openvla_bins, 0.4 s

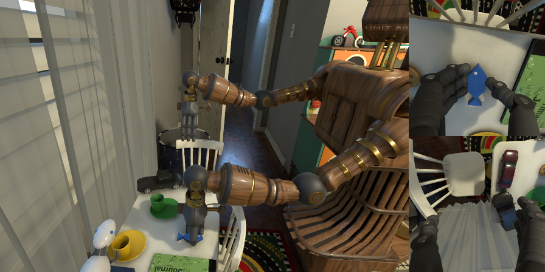R -66 -23 984, -4 91 42, -4 42 -91, 126, tips 0 -75 145, 23 74 147, 0 74 147, -23 74 147. L -34 332 714, -4 91 42, -4 42 -91, 28, tips 0 23 144, 23 -19 146, 0 -22 146, -23 -22 146. Camera 1104, 4 -91 -42

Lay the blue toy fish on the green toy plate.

128 128 128 128 128 128 255 128 128 128 128 128 128 128 128 128 128 128 128 126 98 119 128 132 132 26 128 130 129 128 127 128 128 128 127 128 127 128
